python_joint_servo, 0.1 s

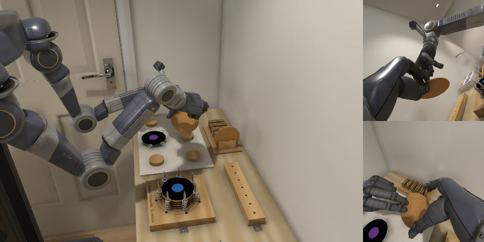R joints -25 41 10 92 17 -88 21, 542 58 212, -9 54 -84, 98 19 2, 96, tips 15 -13 122, 23 105 125, 6 106 126, -10 40 66, -21 39 59. L joints 32 22 -19 78 109 -81 -94, 519 106 198, 42 -81 -39, 0 44 -90, 1, tips 15 -39 124, 24 -55 125, 6 -55 125, -10 -42 56, -22 -42 51. Torso joints 581. Base. Camera 402 -830 704, 12 86 -50, 99 -15 -3
right.servo_j([-0.444, 0.711, 0.177, 1.603, 0.291, -1.542, 0.374])
right.gripper.move(0.096)
right.move_thumb(0.015, -0.013, 0.122)
right.move_index(0.023, 0.105, 0.125)
right.move_middle(0.006, 0.106, 0.126)
right.move_ring(-0.010, 0.040, 0.066)
right.move_little(-0.021, 0.039, 0.059)
left.servo_j([0.554, 0.381, -0.328, 1.365, 1.901, -1.414, -1.640])
left.gripper.move(0.001)
left.move_thumb(0.015, -0.039, 0.124)
left.move_index(0.024, -0.055, 0.125)
left.move_middle(0.006, -0.055, 0.125)
left.move_ring(-0.010, -0.042, 0.056)
left.move_little(-0.022, -0.042, 0.051)
torso.move(0.581)
base.move(0.000, 0.000, 0.000)

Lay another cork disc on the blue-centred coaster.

right.servo_j([-0.456, 0.705, 0.172, 1.598, 0.284, -1.523, 0.384])
right.move_thumb(0.015, -0.012, 0.123)
right.move_index(0.023, 0.105, 0.124)
right.move_little(-0.022, 0.039, 0.060)
left.servo_j([0.553, 0.382, -0.327, 1.362, 1.905, -1.418, -1.639])
left.gripper.move(0.000)
left.move_thumb(0.016, -0.047, 0.121)
left.move_index(0.023, -0.053, 0.124)
left.move_middle(0.006, -0.052, 0.124)
left.move_ring(-0.010, -0.042, 0.057)
left.move_little(-0.021, -0.042, 0.051)
